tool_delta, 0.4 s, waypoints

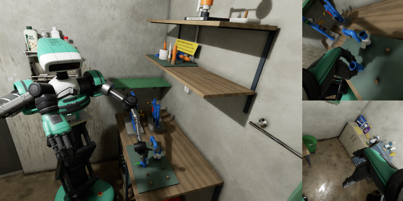R -286 437 497, 0 100 0, 72 0 -69, 96, tips 15 -12 123, 21 106 124, 4 106 125, -13 107 122, -28 104 102. L 10 856 884, 1 100 0, -14 1 -99, 22, tips 14 -27 124, 24 -64 125, 6 -64 125, -10 -41 61, -21 -40 56. Base. Camera 939, 3 42 91, 100 -7 0

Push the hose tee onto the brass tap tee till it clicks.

R500500500 L497485462500500505485t503485496i499508497m500506497r500499496l500499497 B500500500
